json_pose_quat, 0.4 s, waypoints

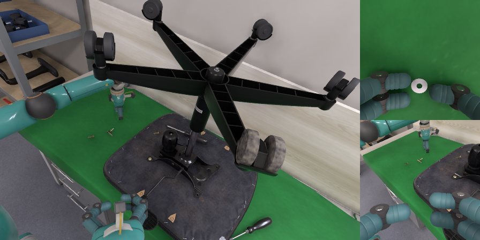R 332 -261 270, 55 67 -50, 75 -66 -6, 20, tips 0 -19 129, 12 18 131, -12 18 131. L 732 145 -1, 3 -1 -100, -61 -79 -1, 19, tips 0 18 129, 12 -18 130, -12 -17 129. Camera 204 -435 747, 65 30 -69, 54 -83 15
{"right": {"position": [0.332, -0.261, 0.270], "rotation": [0.229, -0.795, -0.346, -0.443], "gripper": 0.020, "thumb": [0.000, -0.019, 0.129], "index": [0.012, 0.018, 0.131], "middle": [-0.012, 0.018, 0.131]}, "left": {"position": [0.732, 0.145, -0.001], "rotation": [0.001, 0.946, -0.325, 0.014], "gripper": 0.019, "thumb": [0.000, 0.018, 0.129], "index": [0.012, -0.018, 0.130], "middle": [-0.012, -0.017, 0.129]}}

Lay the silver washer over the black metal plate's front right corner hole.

{"right": {"position": [0.333, -0.261, 0.270], "thumb": [0.000, -0.019, 0.130]}, "left": {"position": [0.733, 0.145, -0.007], "rotation": [0.002, 0.946, -0.324, 0.013], "gripper": 0.012, "thumb": [0.000, 0.019, 0.130], "index": [0.012, -0.011, 0.131], "middle": [-0.012, -0.012, 0.131]}}
